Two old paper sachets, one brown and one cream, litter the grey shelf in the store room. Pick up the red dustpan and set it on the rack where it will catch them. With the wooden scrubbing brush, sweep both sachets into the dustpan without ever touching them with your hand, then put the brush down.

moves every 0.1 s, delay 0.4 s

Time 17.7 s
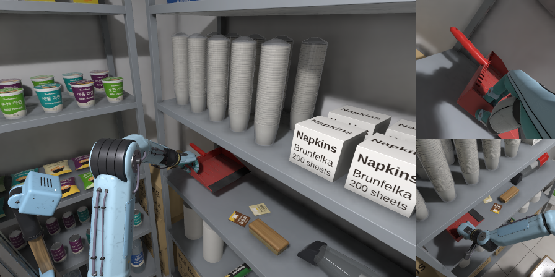C526 R482662495525594524565466568000t516536623i521549625m504549623r487547622l472549609e445578378

R503529473499499500500
R502526484t500524490i498483491m500497498
R500518492t500509497i499494497m500499499r500499499
R499509497500500500500t500499500i500501500m500501500r500501500
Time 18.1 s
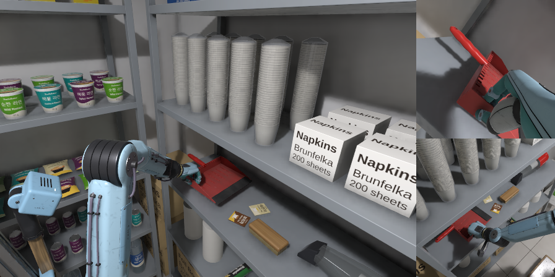C526 R483670482522595522561469573000t516536623i521549625m504549623r487547622l472549609e445576370

Rl500501500
Rt500499500m500501500r500501500
Ri500501500m500501500r500501500l499502500
Rt500498500i500503500m500503500r500503500l500504500
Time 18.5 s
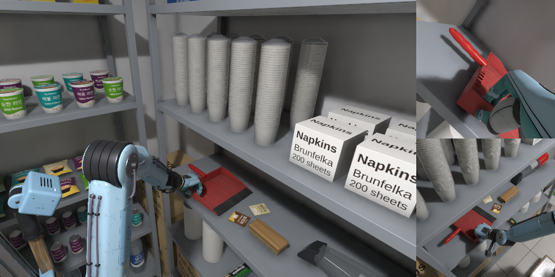C526 R485679475522595521560470574000t516536623i521549625m504549623r487547622l472549609e446576370

Rt500494500i500510500m500509501r500508500l500507500
Rt499492500i500512499m500510501r500510500l501509500
Rt499496501i500509500m500509502r501508499l500509500
R500499499t499500501r501508500l500507500
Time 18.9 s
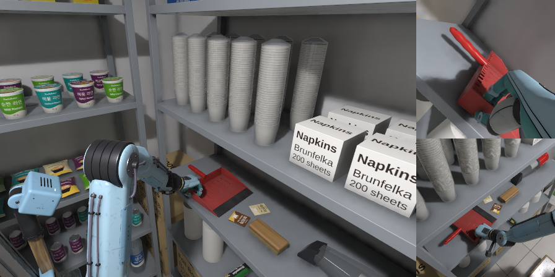C526 R484679475522595521560470574002t516534623i521551625m504551623r487549622l472550609e446576371

Rt500503501l500506500
Rt500503500
hold
hold
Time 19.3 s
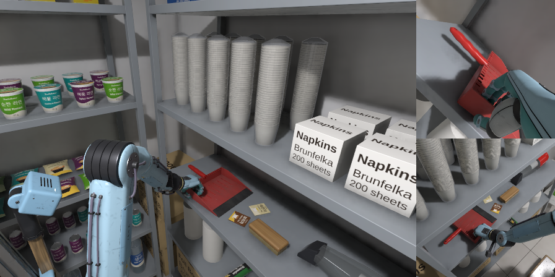C526 R484680475522595521560470574020t515527624i521562625m504561625r487559621l473561609e446576371

R499489499
R500477497t500499500i500502500m500502500r500502500l500502500
R503461495t500495500i500505500m500506500r500506500l500505500
R507451492t500492500i500508500m500509500r500509500l500509500
R512448490t500489500i500510500m500511500r500510500l500511500
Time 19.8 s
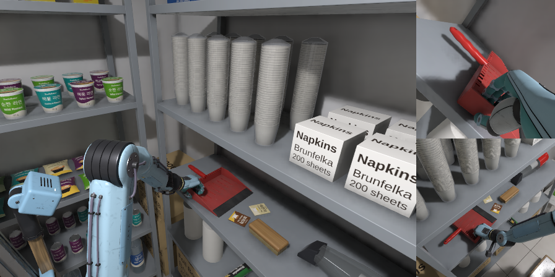C526 R484680475522595521560470574017t515530624i521563625m504562625r488563622l473565609e446576371

R515454489t500489500i500511500m500511500r500511500l500510500
R512468492t500488500i500511500m500511500r500511500l500510500
R508482495t500488500i500511500m500511500r500511500l500511500
Rt500488500i500511500m500511500r500511500
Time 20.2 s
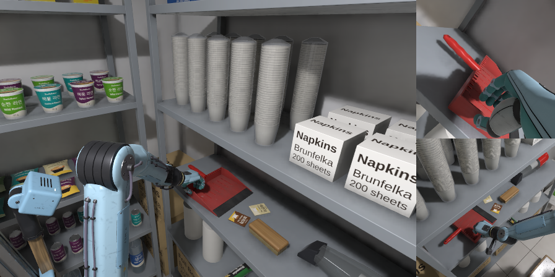C526 R485670474522595521560470574026t515526624i521568625m504568625r488569622l473570609e445574364

Rt500489500i500511500m500511500r500511500l500507499
Rr500507500
Rl500503499
Rl500503499
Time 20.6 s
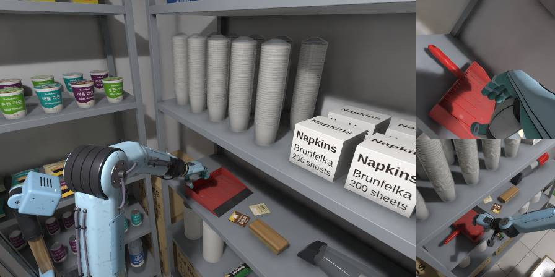C526 R489659471522595521560470574054t515512624i521581625m504582625r488582622l473584609e444572356

R503499500501500500500
R512499500502500501500
R526500499503500503500l500501500
R542500497505500504500
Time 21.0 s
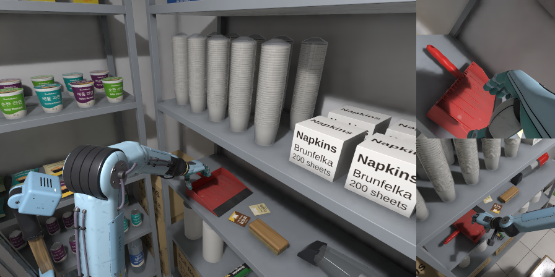C526 R490658471522595521560470574076t515501624i521592625m504592625r488592622l473592608e444572356

R558501493506500506500
R571502485507500507500
R581503474507501509500e517503511
R586505461506501511500e519504511
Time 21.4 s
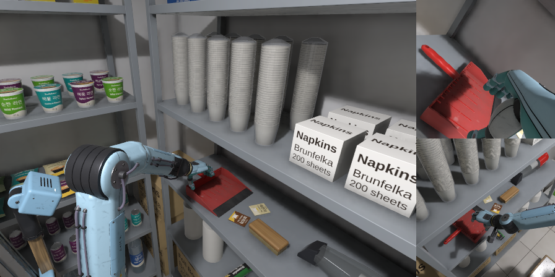C526 R495658471520595523561470573076t515501624i521592625m504592625r488592622l472594607e444573356

R587506449505501512500e521505510
R583507436503501513500e524505508
R574510425501501514500e525505506
R563510419500502515500e525505504
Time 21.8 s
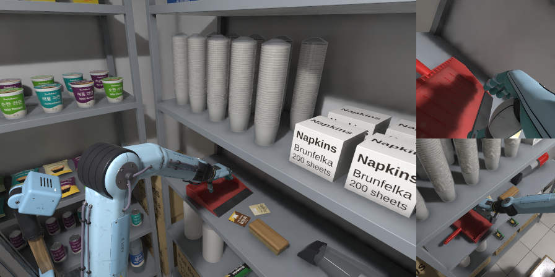C526 R516660467512595529563470571076t515501624i521592625m504592625r488592622l473594608e449573359

R551510417499502516500e523505502
R539508421499503515500e521505501
R527506430498502514500
R517504444498502511500
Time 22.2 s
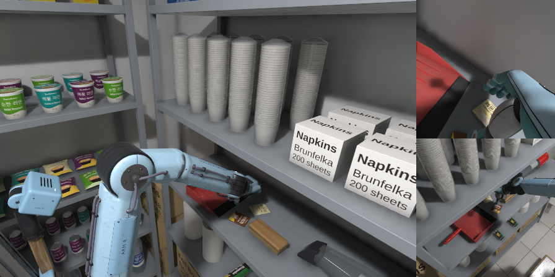C526 R542662448499595532568477570076t515501624i521592625m504592625r488592622l473594608e456575362

R510503462498502508500
R505501478499501504500
hold
hold
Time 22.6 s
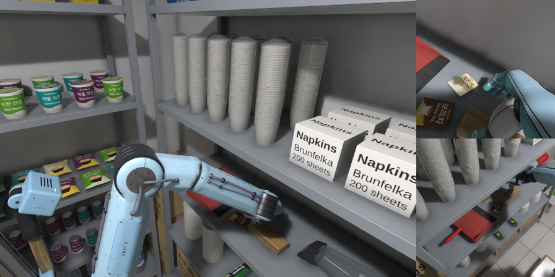C526 R554665424485594531572489568076t515501624i521592625m504592625r488592622l473594608e463576363

hold
hold
hold
hold
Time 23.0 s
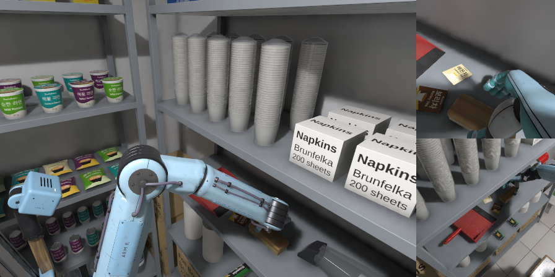C526 R556666417480593531574493567076t515501624i521592625m504592625r488593622l473594608e465577362

hold
R498499501
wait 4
R500506500
R501514501
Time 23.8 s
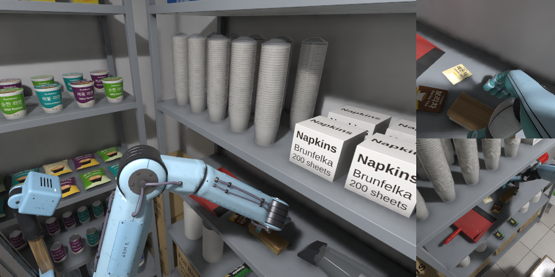C526 R556666417480593531574493567076t515501624i521592625m504592625r488593622l473594608e465577362

R502523502
R503527502t500502500i500498500m500498500r500499500l500498501
R502526502t500501500i500499500m500500499r500496500l500497501
R502522501t500511501i500495501m500497500
R501514500t500501500i500499500m500499500r500499500l500499500
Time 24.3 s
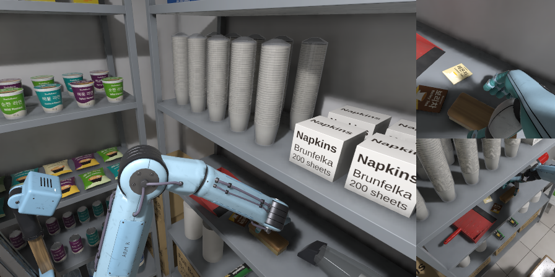C526 R556668417480593531574493567076t515501624i521592625m504592625r488593622l473594608e466577363

Rt500504500i500498500r500499500
Rt501513499i500493500m500496500
Rt500501500i500499500m500497500r500498500l500499501
Rt500497500i500497500m500495500r500495500l500495501
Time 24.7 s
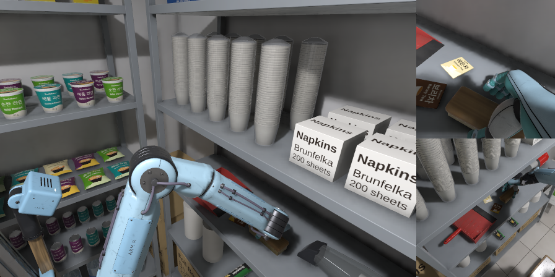C526 R557676418480593530574494567072t515504625i521590626m504591625r488589622l473591609e470579366

Ri500501500m500495500l500493501
Ri500501500m500495500r500495500
Rm500495500r500495500l500496500
Rt500499500m500495500r500495500l500496500
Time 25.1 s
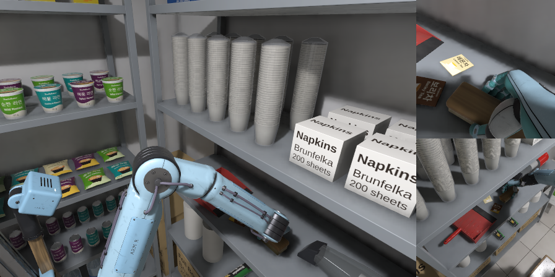C526 R557678418480593531574493567060t515512625i521586626m504588625r488588622l473591608e471580367

Ri500501500m500495500r500495500
Rm500495500r500495500l500497500
Rt500499500i500501500m500495500r500495500l500497500
Rt500506500i500498500m500498500r500501500l500501500
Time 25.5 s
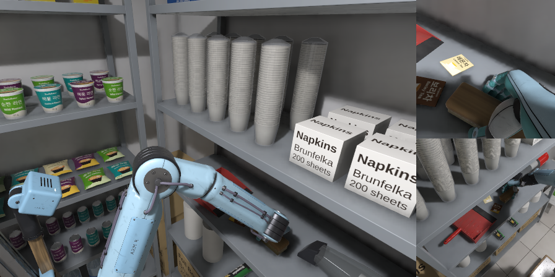C526 R557678418480593531574493567064t515506625i521587626m504583625r488582622l473583610e471580367

Rt501523498i499490499m500496498
R499499500t502537494i499482499m500492498
Rt502537492i499483498m500488496
Rt502537491i500480497m501479495r500493499l500499500
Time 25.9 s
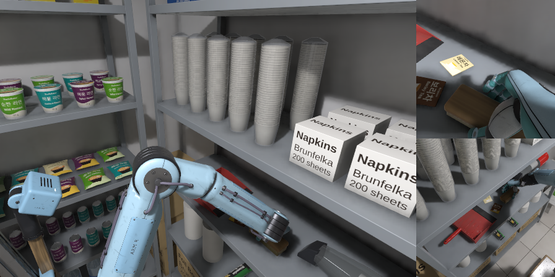C526 R557678418480593531574493567063t515505625i521588626m504577626r488576622l473579609e471580367

Ri500479497l500496500
Rt501537491r500492499l500494500
Rt500538490
hold
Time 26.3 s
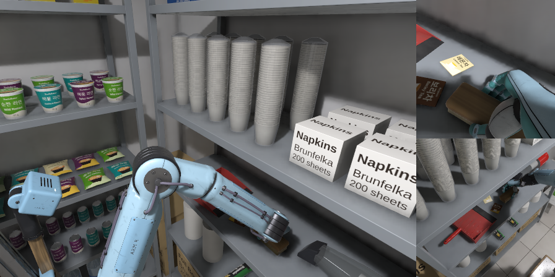C526 R557678418480593531574493567054t516512624i520583625m504580626r488580622l473581610e471580367

hold
R500493501
R500487502500502500500
R501485504500508500500t500540489i500483497m500482495r501494499
R502487505500516500500
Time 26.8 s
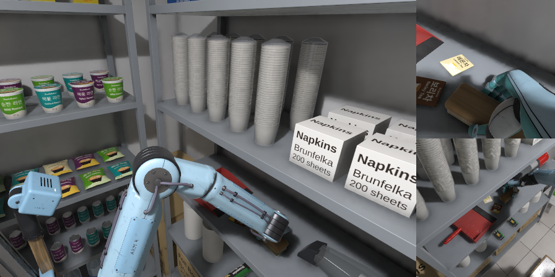C526 R557678418480593531574493567054t517510625i521580625m504578626r487576622l473575610e471580367

R502490506500521500500e480494498
R503492506500524500500
R503494507500525500500t499540490
R503496508500526500500
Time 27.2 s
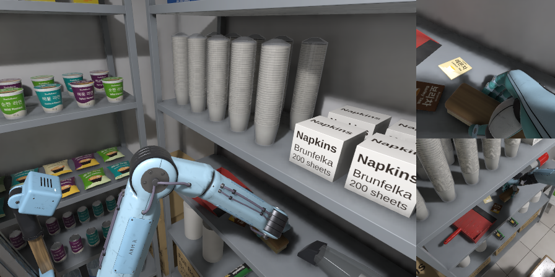C526 R558675419481593531576494564054t516510624i521580625m504578626r488576622l473575610e470579366

R503497509500526500500
R503498509500526499500
R504498509500525499500
R504499509500525499500
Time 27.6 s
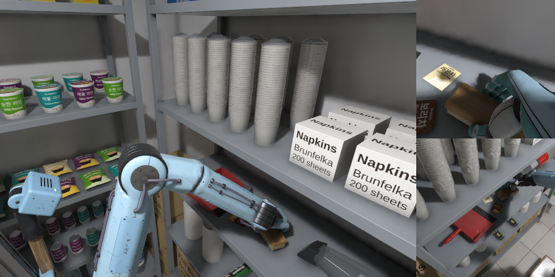C526 R559673421490593535590494543054t516510624i521580625m503578626r488576622l473575610e464577366

R504500510500525500500
R504499510500526500500
R504498510500526499500
R504496510500526499500t498540490
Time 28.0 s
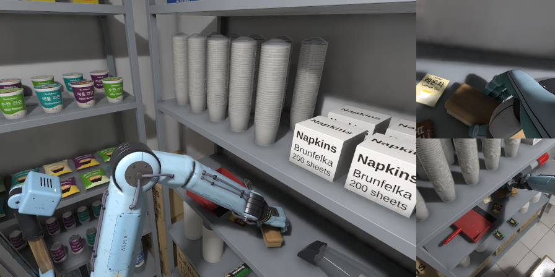C526 R561673424500593536599494516054t516510624i521580625m503578626r488576622l473575610e459577368

R503496510500526499500
R503497510500526499500
R503497510500526499500
R504498510500526499500e476576571
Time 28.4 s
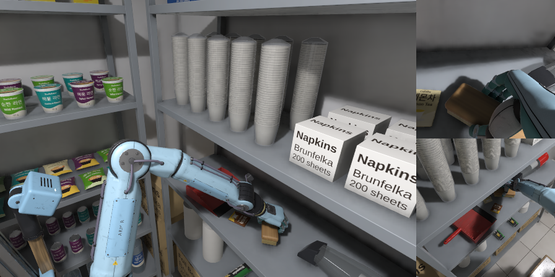C526 R563674427509593535599495488054t516510624i521580625m503578626r488576622l473575610e450583387

R504498510500526499500
R504499510500524499500
R503499507500518500500
hold
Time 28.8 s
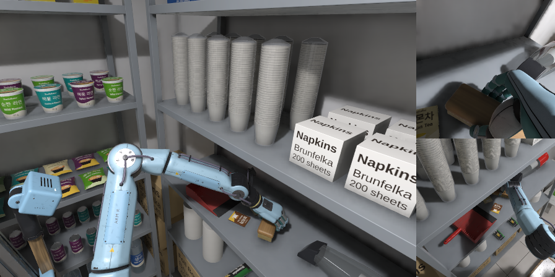C526 R565674430519593531592494461054t515510624i521580625m503578626r488576622l473575610e437601413

R500499500
hold
hold
hold
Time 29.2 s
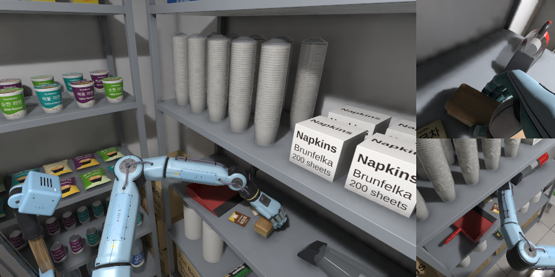C526 R566674433526593525580494441054t515510624i521580625m503578626r488576622l473575610e433623430

hold
hold
hold
R500498498
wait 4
R499505499500502500500
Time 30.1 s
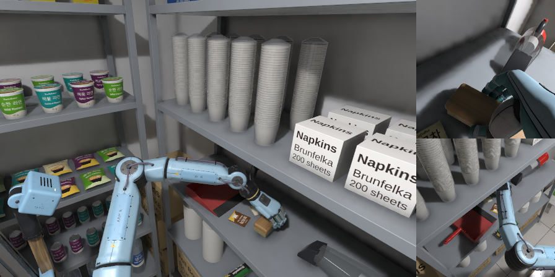C526 R566674433527593525579494439054t515510624i521580625m503578626r488576622l473575610e434625431

R498510499500503500500m502482495r500494499l499499500
R496512502500503500500
R493508505
R488504511
R484501515
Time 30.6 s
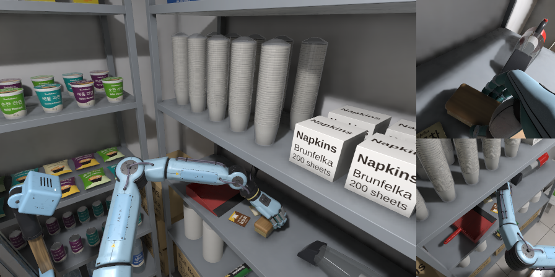C526 R567674432527593525579494438054t515510624i521580625m503578626r488576622l473575610e434625432

R480500519
R479499520e480515505
R478499522e480516505
R478499521e481515504
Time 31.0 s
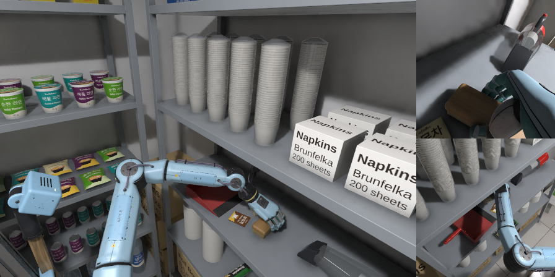C526 R565678434527593524577494436054t514510624i521580625m505578626r487576622l472575610e432629433

R481498519500500500500e483510502
R484497514t501541490l501498500
R489497510501500501500
R492496506502500502500
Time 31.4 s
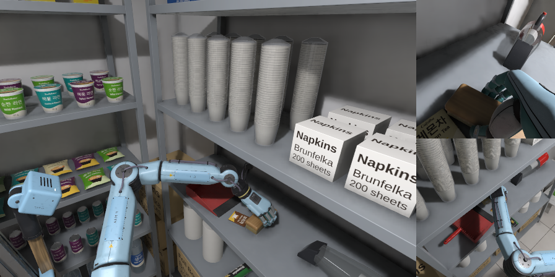C526 R559678440527593524577494436054t514510624i521580625m505578626r487576622l472575610e426633435

R495494504504500504500
R495492504505500505500
R495488504505500505500
R494485504505500504500
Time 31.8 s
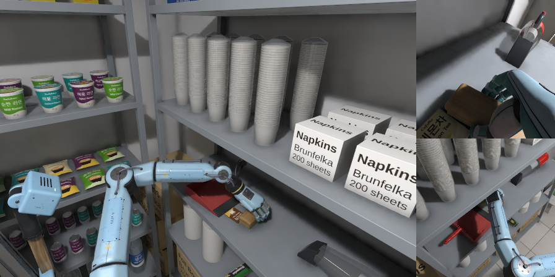C526 R553678446527593524577494436054t514510624i521580625m505578626r487576622l472575609e422635435

R493480506503500503500
R490476509
R486473513
R482471517499500499500
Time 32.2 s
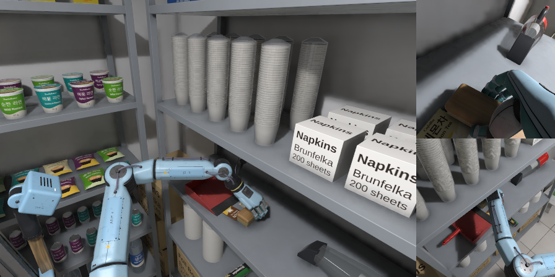C526 R552676447523593528577500436054t514510624i521580625m505578626r487576622l472575609e422632433

R478472520498500497500
R475475524497500496500
R470480530495500495500e478520504
R465485536495500495500e477525506
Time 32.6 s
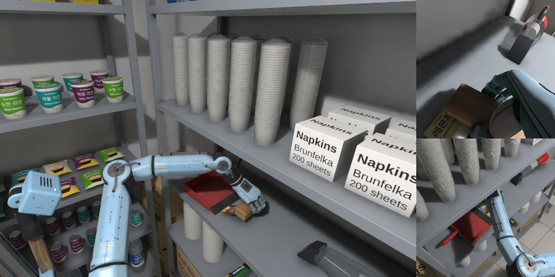C526 R549670450521593530577504436054t514510624i521580625m505578626r487576622l473575609e422628432

R463490537496500496500
R465495535
R475498524
hold
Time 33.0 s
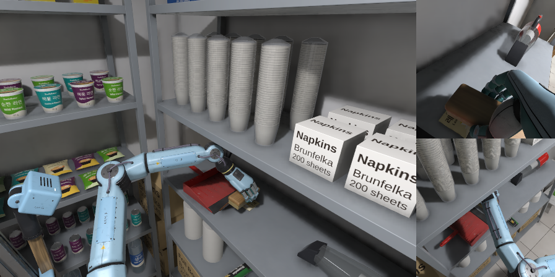C526 R542662458524593527577499436054t514510624i521580625m505578626r488576622l473575609e416630431

R494498504
R498498501500500500500
hold
hold
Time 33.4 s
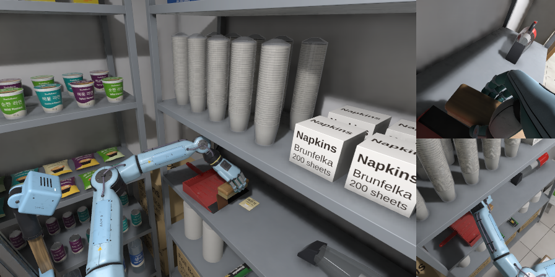C526 R532660468527593524577494436054t515510624i521580625m505578626r487576622l473575609e410636433

R509502491
R519506484500501500500
R531510474
R539513468500502500500t502541490m500482495l501499500
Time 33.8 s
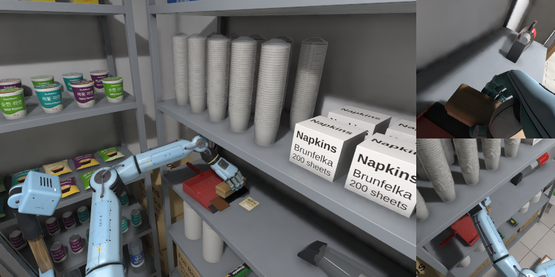C526 R530659470527593524577494436054t515510624i521580625m505578626r487576622l473575609e409637433

R544515464e527498506
R547517462
R546520463500501500500
R543522465500502499500
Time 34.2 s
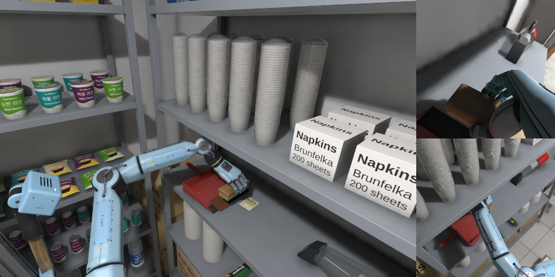C526 R535661466527593524577494436054t515510624i521580625m505578626r487576622l473575609e412636433

R533526473
R521528482
R508523492
R499515500500500500500
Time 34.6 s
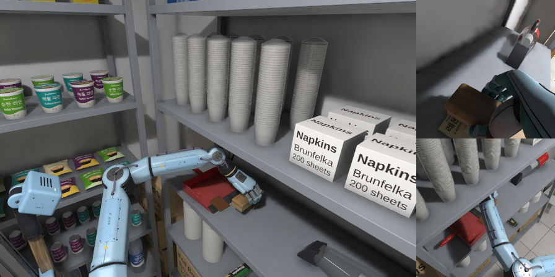C526 R549667456528593523576494435054t515510624i521580625m504578626r487576622l473575609e421635435

R491507508
R487502513e490510502
R484499516
R483498516
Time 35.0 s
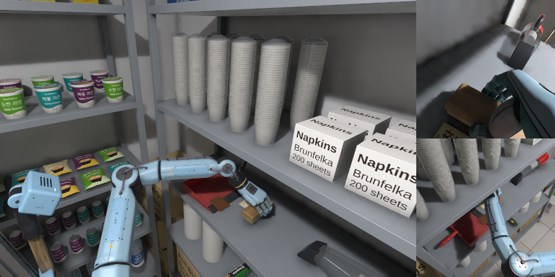C526 R558676449529593523575493434054t515510624i521580625m504578626r487576622l473575609e427636436

R485498515
R486497513
R490497510501500501500
R493496506502500502500
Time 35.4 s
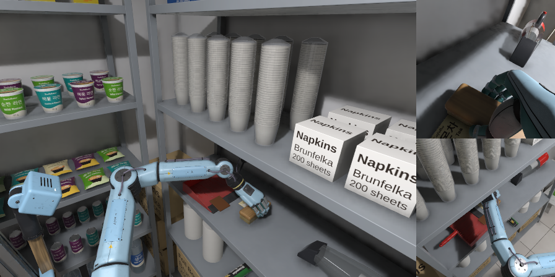C526 R555678452528593523575494434054t515510624i521580625m504578626r487576622l473575609e424639437

R495495504504500504500
R495493503505500505500
R495490503506500505500
R495487504505500504500
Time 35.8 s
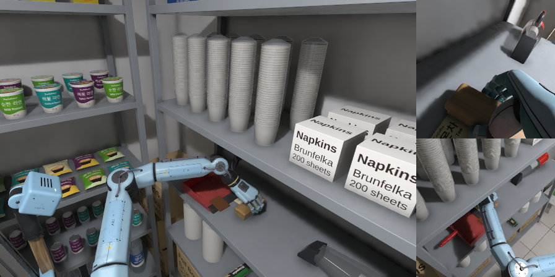C526 R551678457528593523575494434054t515510624i521580625m504578626r487576622l473575609e421641437

R494483506504500503500
R492480508
R488478511500500500500
R485476514499500499500
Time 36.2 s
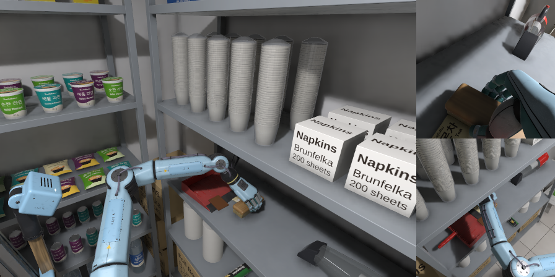C526 R549676459524593527575500434054t515510624i521580625m504578626r487576622l473575609e422637436

R482477518497500498500t500541490l499499500e490506501
R479479521496500497500e487511502
R474483527495500495500
R471486531495500495500
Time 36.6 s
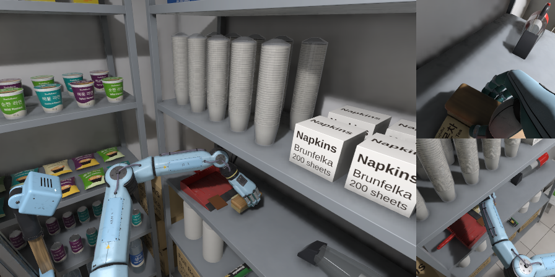C526 R547671461522593530575504434054t515510624i521580625m504578626r487576622l473575609e422634434

R468491534496500496500
R469493533
R477496524
hold
